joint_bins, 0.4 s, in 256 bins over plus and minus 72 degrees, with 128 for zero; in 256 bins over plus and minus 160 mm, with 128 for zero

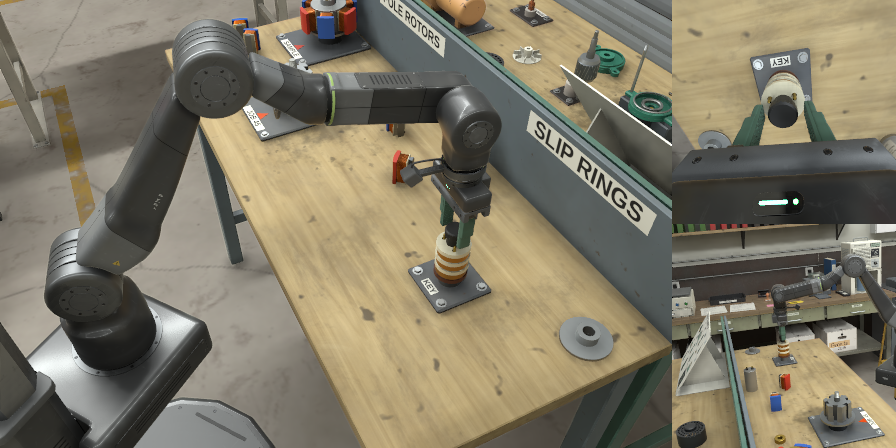R joints 48 45 54 0 80 -8, 421 -508 139, 0 0 -100, 65 76 0, 49. Torso joints 455. Camera -311 -716 903, 60 37 -71, 48 -88 -4

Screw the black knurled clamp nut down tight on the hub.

128 128 128 128 128 44 113 128
